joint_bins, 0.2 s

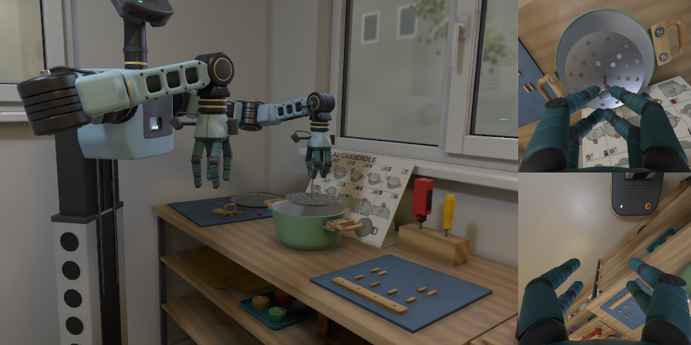R joints 72 78 -58 132 -84 103 143, 355 -279 289, 0 0 -100, 0 100 0, 65, tips 19 -41 131, 19 40 131, -19 40 131, -19 -40 131. L joints 74 36 -66 78 -106 102 151, 556 211 227, -1 0 -100, -38 92 0, 11, tips 19 14 130, 19 -13 130, -19 -7 130, -19 4 130. Torso joints 743. Base. Camera 602 -1122 446, -17 97 -16, 98 18 1

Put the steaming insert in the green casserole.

128 128 128 128 128 128 128 148 128 128 128 128 128 128 128 128 128 128 128 128 120 131 126 134 125 121 131 0 128 128 128 128 128 128 128 128 128 128 128 128 128 128 128 128
